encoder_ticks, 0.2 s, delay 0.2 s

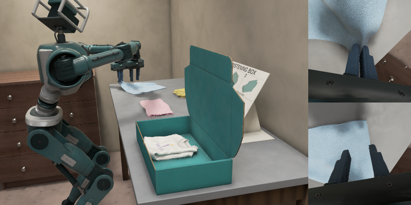R joints 98 -22 -94 52 -75 84 -42, 420 211 98, -5 12 -99, -90 -43 0, 34. L joints 83 87 -83 120 89 -90 -36, 350 391 59, 0 1 -100, -94 -35 -1, 4. Torso joints 272. Base. Camera 152 -1611 497, 20 94 -29, 97 -22 -4
3163,1800,980,2643,1193,2999,1568,34,2993,3035,1106,3413,3065,1019,1635,4,272,0,0,2048

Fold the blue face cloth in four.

3094,1808,926,2665,1155,2918,1660,34,2993,3034,1106,3413,3065,1019,1633,0,272,0,0,2048
